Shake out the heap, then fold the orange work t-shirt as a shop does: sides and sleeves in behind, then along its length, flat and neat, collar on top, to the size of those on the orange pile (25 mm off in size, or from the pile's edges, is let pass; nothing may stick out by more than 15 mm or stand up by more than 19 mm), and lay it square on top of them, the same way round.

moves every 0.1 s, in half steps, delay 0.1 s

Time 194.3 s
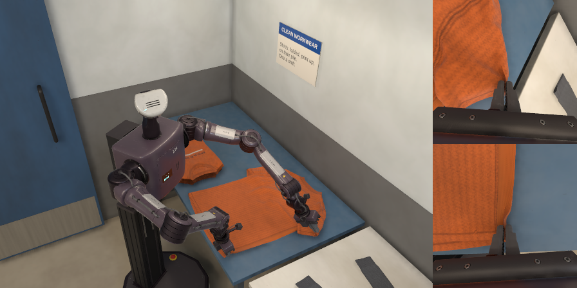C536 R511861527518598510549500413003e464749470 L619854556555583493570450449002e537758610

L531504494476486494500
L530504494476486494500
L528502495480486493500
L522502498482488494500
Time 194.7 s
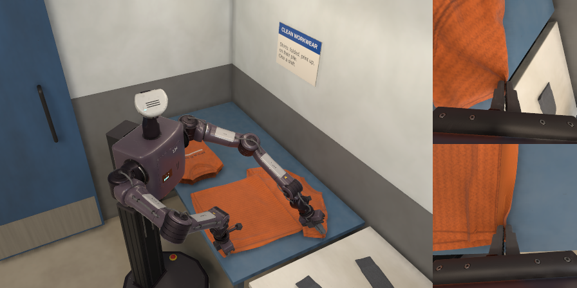C536 R511861527518598510549500413003e464749470 L628856554561578485572438469002e536763610

L516500498486492495500
L510500497491494496500
L504498499
hold
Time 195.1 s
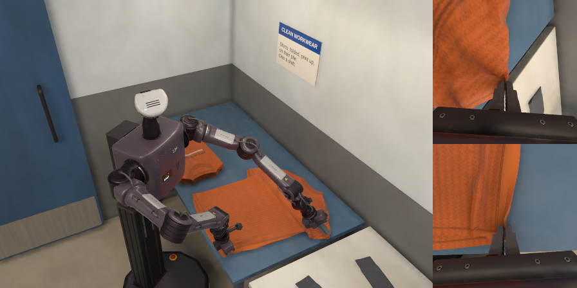C536 R511861527518598510549500413003e464749470 L632856554564575482572433479002e535767608

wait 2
L497494503502502499500
R496500501 L495490505506506500500
R496498501 L493486506510512499500
R497496503 L490482509515516500500
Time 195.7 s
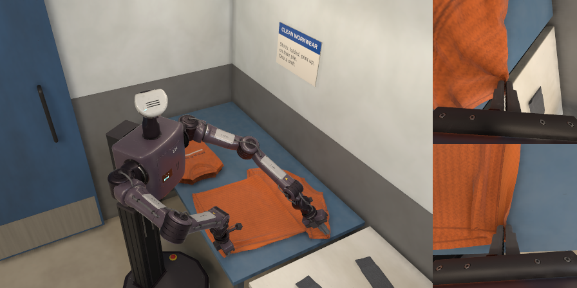C536 R511861527518598510549500413003e464749470 L632856554564575482571434476002e535766609

R497494503 L490478511517518502500
R494492502 L491478513519520501500
R494492502 L488476511521520501500
R496492501 L489476513521520501500e504472493
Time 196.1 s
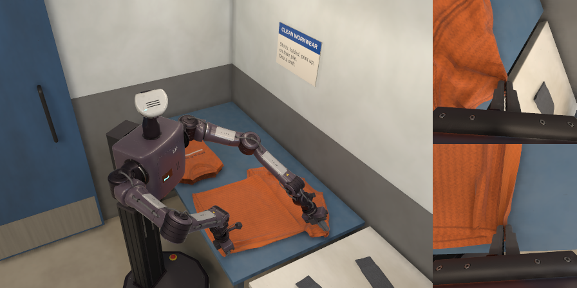C536 R511860528518598510549500413003e464748470 L631852556561578483567439459002e537761611

R497492503 L491476515521522501500
R497492503 L491478513521522501500
R497492503 L489478513521520501500
R496492501 L489476513519520501500
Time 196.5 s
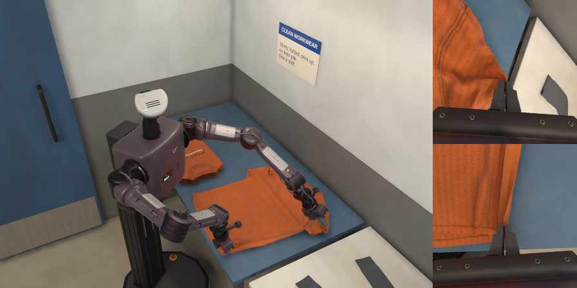C536 R510858528518598510549500413003e464748470 L629847559558581486559447439002e538755612

R496492501 L491476513519522501500
R496492501 L491478513521522501500
R497492503 L491478513521520501500e500494494
R497492503 L491476513521520501500e500492494
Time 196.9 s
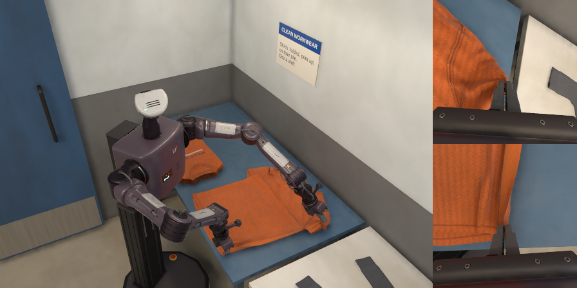C536 R510857529518598510549500413003e463747469 L628843562555583489548458423002e539749613

R495492503 L489478515521520501500e501494496
R494492502 L489478515521522501500e500496500
R495494503 L488480518517524502500
R493496506 L486484518516524504500
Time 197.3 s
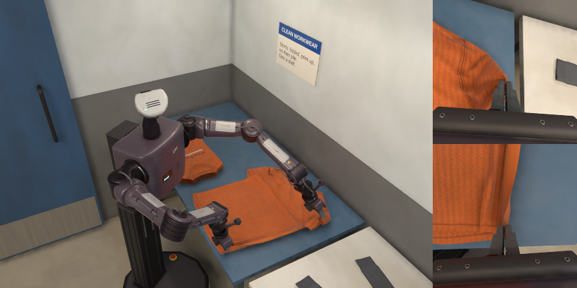C536 R510855529518598510549500413003e463746469 L627839565553585493537470412002e539747616

R494494508 L485486522516524506500
R494494508 L485486522514524507500e501496512
R494496508 L487486522514526505500e500498515
R494496508 L485488522514526505500e500492508
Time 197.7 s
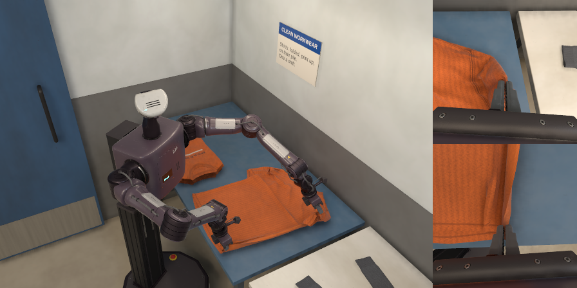C536 R509854531518598510549500413003e464746470 L624835570548587494518484403002e539743620

R494494508 L485486522514524505500e500496508
R491496506 L485486522514524507500e500500506
R491496506 L485486522514526507500
R496494507 L485486521514526505500
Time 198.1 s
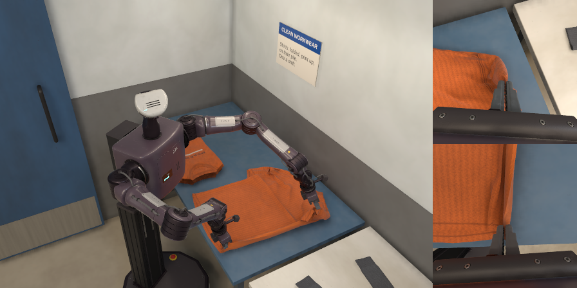C536 R508854533518598510549500413003e464746470 L621833575543590495499495400002e539741624

R494494508 L485488522516524504500
R492494508 L486486524516524506500
R494496508e506496507 L486486524514526507500
R494496508e508492506 L485486522514526505500
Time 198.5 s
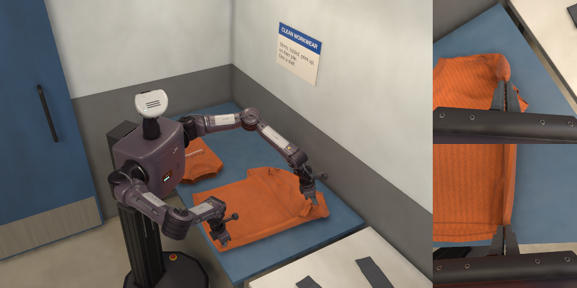C536 R507853535518598510549500413003e465746471 L619831580539592497479506402002e538738626

R494496508e506498507 L485486522516524504500e499496502
R494494508 L485486522514524505500e500506506
R493494506 L486488524514524507500
R493494506 L485486522514524507500
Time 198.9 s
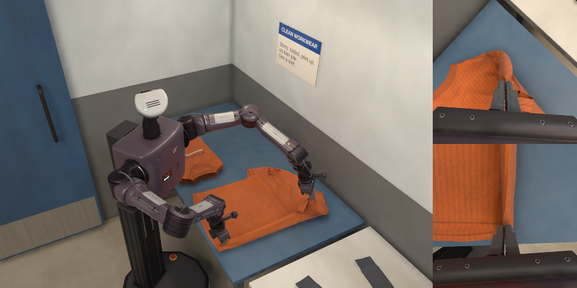C536 R506852537518598510549500413003e466745472 L616828585535594500460515409002e537736629

R493496506 L487486520514522505500
R495496505 L488488518511520503500e501504502
R495498505 L491492513509516502500e501508502
R497498503 L493494512507510502500
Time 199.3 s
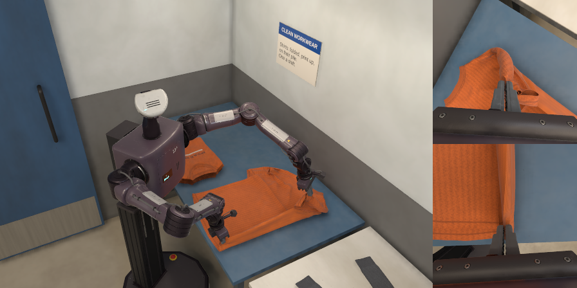C536 R506851538518598510549500413003e466745472 L614826590531595503445521419002e537734631

R496498501
hold
hold
hold
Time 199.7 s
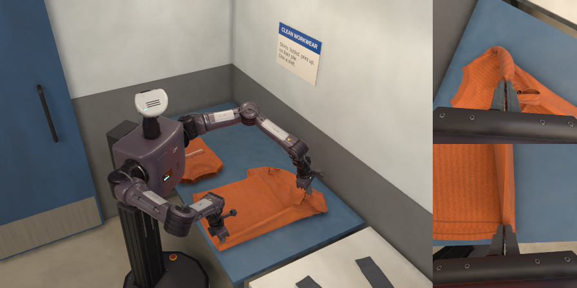C536 R505851538518598510549500413003e466745473 L614825591530595505441523423002e537734631

hold
hold
hold
R496498499
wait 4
R496500501 L493500506
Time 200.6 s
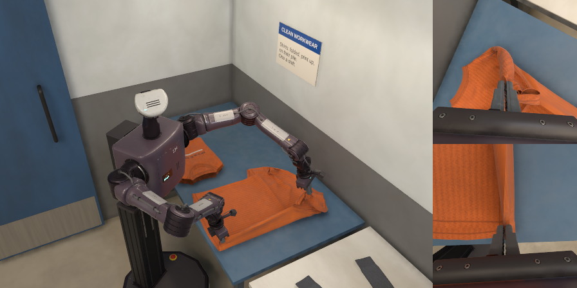C536 R505851538518598510549500413003e466745473 L614825591530595505441523423002e537734631

R495500503 L489502515501500502500
R494500508 L484504525499498502500
R492500510 L480508534497496505500
R493502512 L476510541498496507500
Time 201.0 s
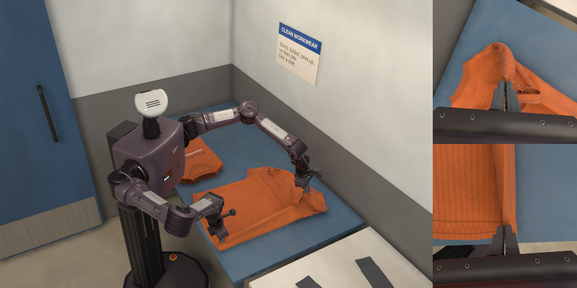C536 R505851540518598510549500413003e467745473 L612827595529596505442521422002e536734635

R491502513499502498500 L474512544498496507500
R491502513 L475512546498494507500
R491502513 L473512546498494507500
R491502513 L473510546498496507500
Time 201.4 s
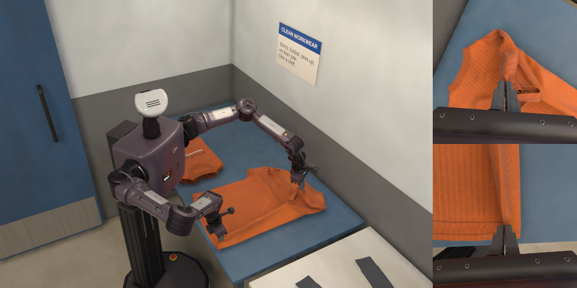C536 R503852543519598510548500412003e468746475 L607830605523597503444516419002e534735643

R491502513 L473512546498496507500
R491502513 L474516544500494506500
R493504512 L476520541500494506500e492518519
R492506510 L479526539498494507500e492520519
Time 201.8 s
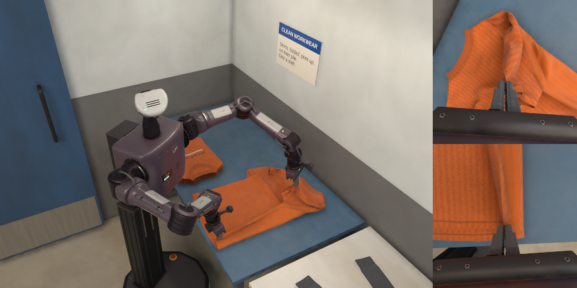C536 R502852545519598510548500412003e469748476 L602833614519598503446513417002e531737651

R490506511 L480532536498496507500e494520516
R491508513 L480534536499496504500e496516509
R490510511 L479534537499494504500
R492508510 L479532537499494504500
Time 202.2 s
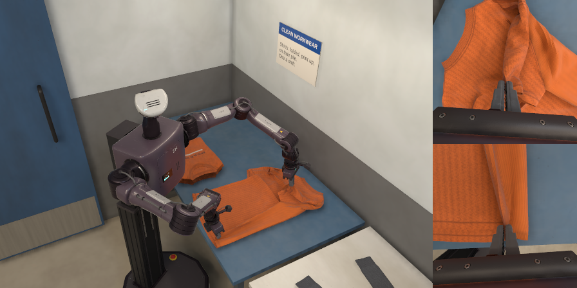C536 R500855548519598510548500412003e470749478 L597841624514599502449509414002e529741655

R490508511 L482534534499494504500
R490510509 L483538529499494504500
R493512506 L486542524499494502500
R495512505 L489540520
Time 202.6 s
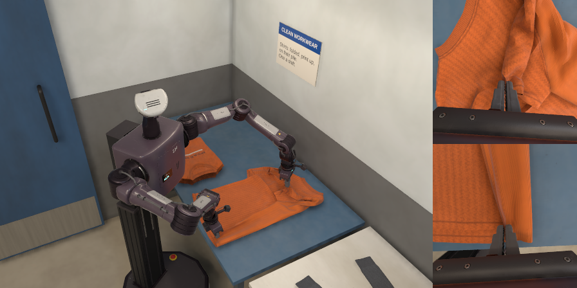C536 R499857551519598510548500412003e471752480 L594850631510599502453506412002e528744657

R495510505 L489534515500496500500
R495508503 L491524513500496500500
R495504503e505500511 L494514508
L495506503500498500500
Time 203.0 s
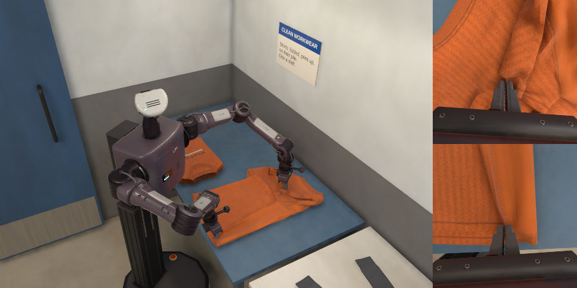C536 R498859552519598510548500412003e472754481 L593857635509600502455506411002e527747657

R498500501
R498500499
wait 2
L498498501
L498498501500500500520
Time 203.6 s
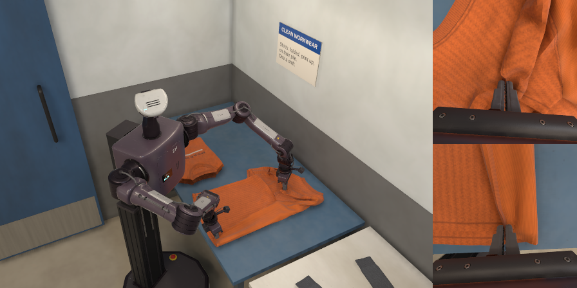C536 R498859552519598510548500412003e472753482 L592858635509600502456506410002e527747657

hold
hold
hold
hold
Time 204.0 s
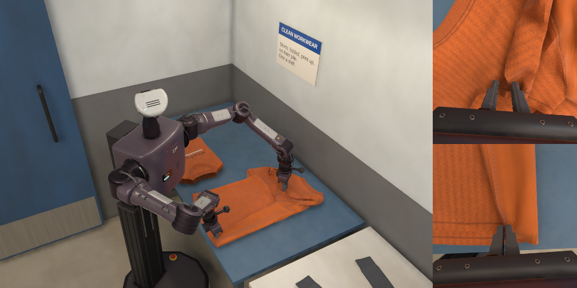C536 R498859552519598510548500412003e472753482 L593858635509600502456506410022e528747657

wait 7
L497496497
hold
hold
hold
L498486501
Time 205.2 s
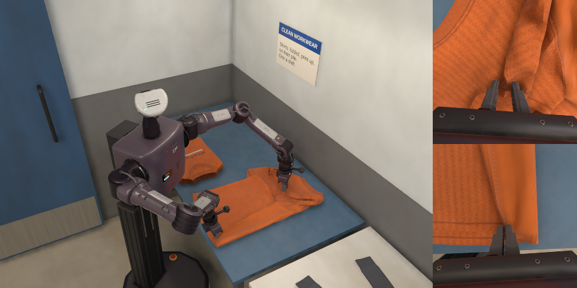C536 R498859552519598510548500412003e472753482 L593858634509600502456506410022e528747657

L496470501
L494452502
L494438502
L497430490500504500500
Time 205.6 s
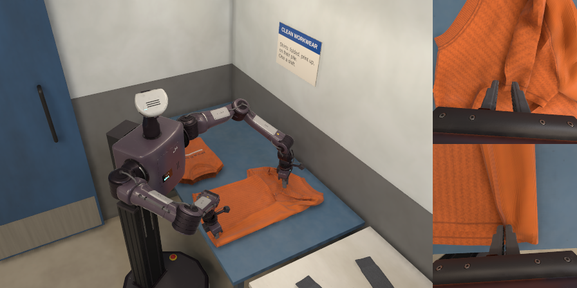C536 R498859552519598510548500412003e472753482 L592850635509600502456506410022e526745660

L498428478502508499500
L500430461504512501500
L503434448504516501500
L503436441504516499500e519472468
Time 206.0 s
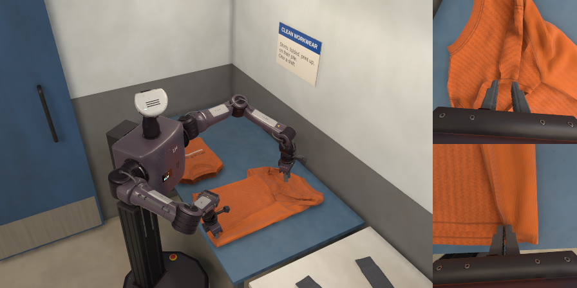C536 R498859552519598510548500412003e472753482 L593835629510600503450507414022e525741661

L503436441504516499500
L504434443504516499500
L504436443504516501500
L503436441504516501500
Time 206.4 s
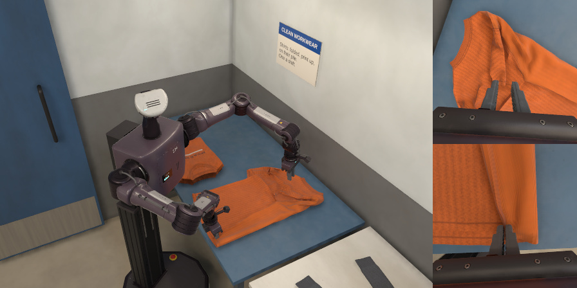C536 R498859552519598510548500412003e472753482 L594821616511599504439510421022e528735656

L503436441504518499500
L502436444504518499500e514458449
L502436446502516499500e511456448
L503440450502514499500e509460446
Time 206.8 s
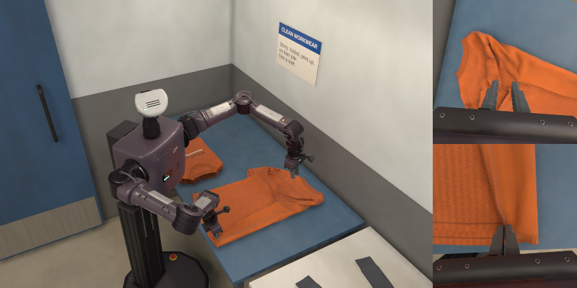C536 R498859552519598510548500412003e472753482 L596807603512599506429512430022e531727646

L501452456504512499500e507464447
L500462467502510499500e503472458
L498474478502506499500
L499486488
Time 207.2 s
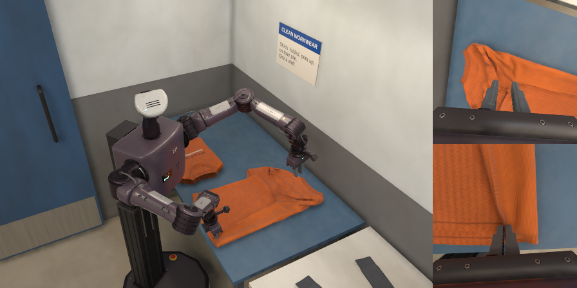C536 R498859552519598510548500412003e472753482 L597797594512599506424513437022e532719637

hold
L496498501
hold
hold
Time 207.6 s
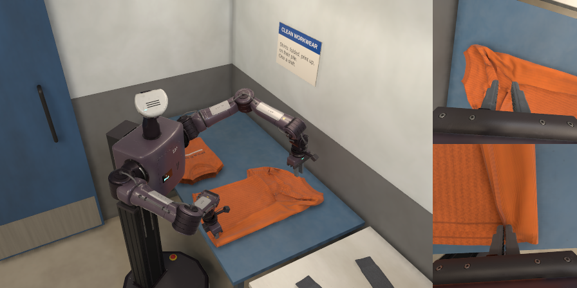C536 R498859552519598510548500412003e472753482 L597797593512599507423514437022e532718636

hold
R498500499500500500517
hold
hold
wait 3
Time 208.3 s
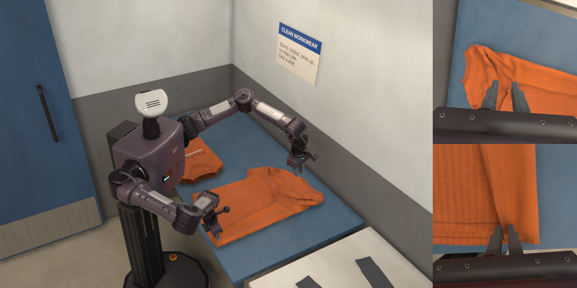C536 R498859552519598510548500412017e472753482 L597797594513599507423514437022e532718636

hold
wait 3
R498492501 L495508505
R498486501 L491518515499498502500
R498480499 L488530526499496502500
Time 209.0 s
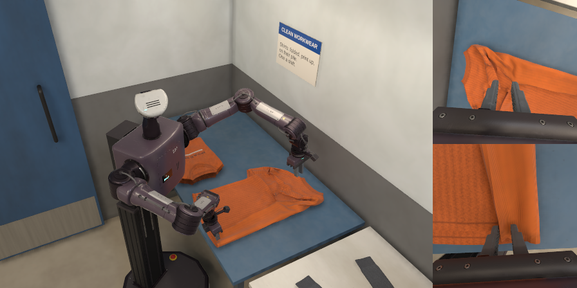C536 R498859552519598510548500412020e472753482 L597797594513599507423514437022e532719636

R498474499 L488540532498494501503
R498468499 L486550541497492503500
R498464501 L483556546497490503504
R498462501 L483558546499490502500
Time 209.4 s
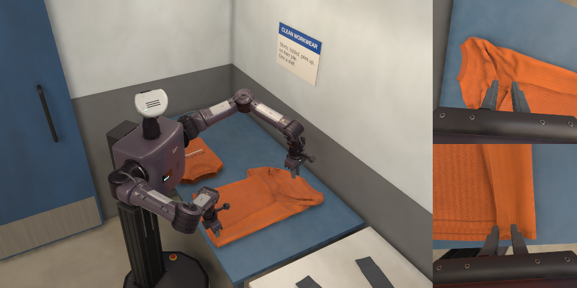C536 R498853552519598510548500412020e472750481 L595807601510599505426511434022e531723643

R496462499e499474496 L483558546499490502505
R497460488498498501500e498468492 L482556544497490503500
R496458476498496501503e487468481 L486556541496492501500
R494454460498492501500e474466465 L487554537498492501500
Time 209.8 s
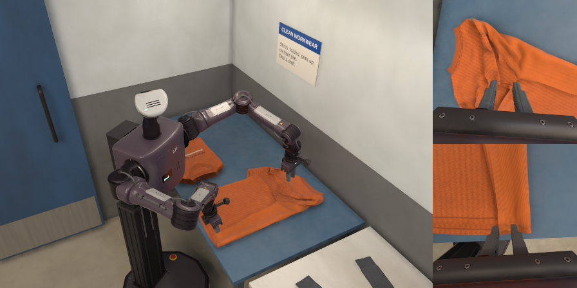C536 R498845551518598509549499413020e471744479 L592820612507600504431508428027e529729651

R490450447498488499505e464460456 L486552533499490502500
R491446440499486498500e454456452 L487550530499490502500e497528511
R493448442498488501500 L487550530498492501503e497538513
R493454448498490501500 L489546530498492501500e497530511
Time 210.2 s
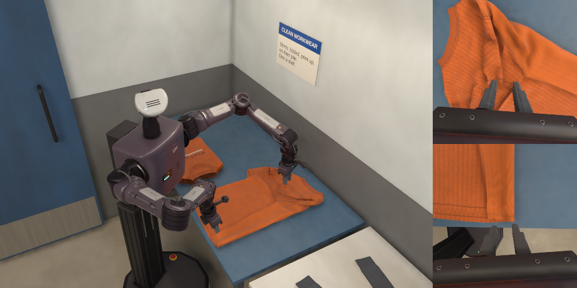C536 R497835542519598509555498416025e463735470 L590831618506600503436506424027e528735655

R495460456498490499503 L493538527498494501500e501520502
R495470466498492499500 L492528519498496501500
R494480477500494500500 L493518512500496500500
R496490486 L495508505
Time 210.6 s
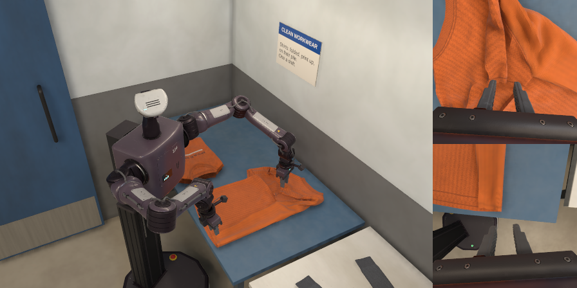C536 R496825531518598510562496421028e454728463 L588842625504600502440504420030e527740658

R497496497
R498498501
hold
L496498501
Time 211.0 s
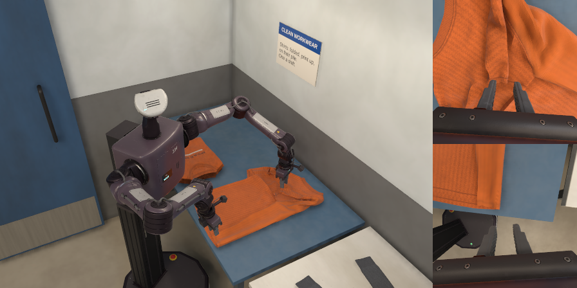C536 R496824529518598510563497422028e452728461 L588843626504600502441505419030e527741658

L496502501
L496506501
L496512501499500502500e506516492
L497518503e506520492
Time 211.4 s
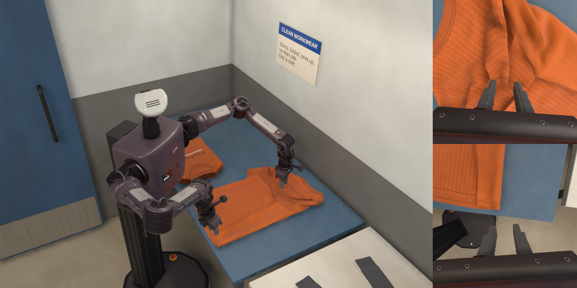C536 R496824529518598510563497422028e452728461 L588844626504600502441505419030e527741658

L495522503499500502500
L495524503497500503500
L495526503497500503500
L495526503499500502497
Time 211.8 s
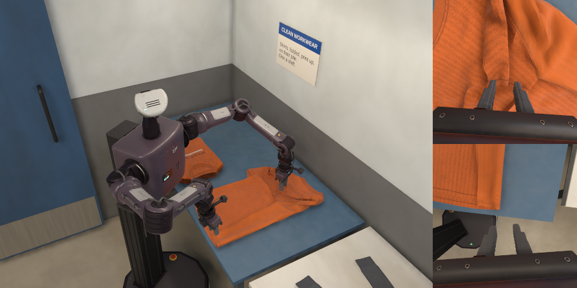C536 R496824529518598510563497422028e452728461 L587849627502600501441501419030e528744657

L494526502501500502497
L496524501500500500497
L498522499500500500497
L498520501
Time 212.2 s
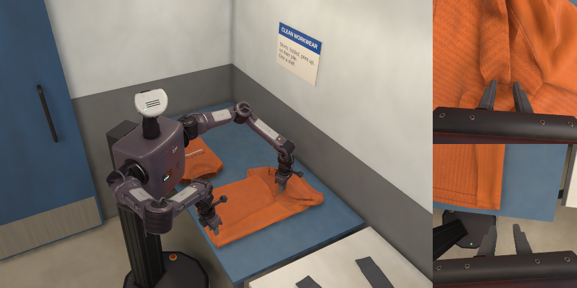C536 R496824529518598510563497422028e452728461 L587856627500600500441500419027e529747655

L496514501
L496508499
L498502499
hold
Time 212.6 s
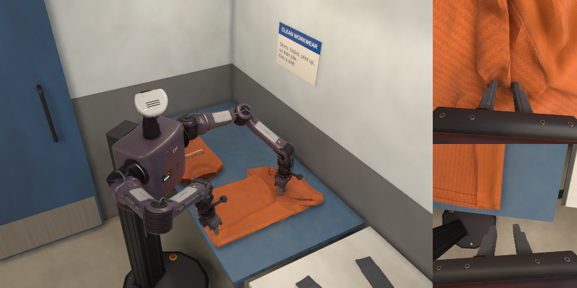C536 R496824529518598510563497422028e452728461 L587859627500600500441500419027e530748654

hold
hold
L498498499500500500494
hold
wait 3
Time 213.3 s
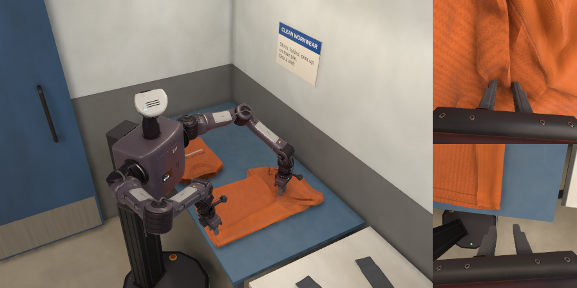C536 R496824529518598510563497422028e452728461 L587860627500600500441500419026e530749653

hold
L496498499500500500496
hold
L495498497500500500494
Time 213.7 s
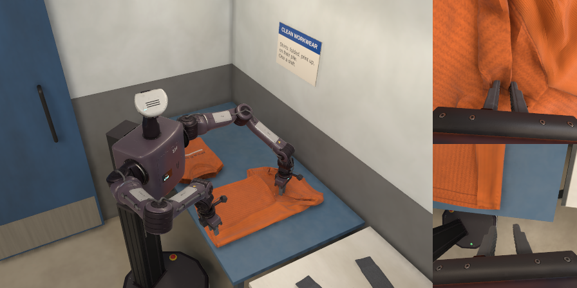C536 R496824529518598510563497422028e452728461 L587860627500600500441500419017e530749653

L495498495
L495498495
L495498495
L492498494500500500494
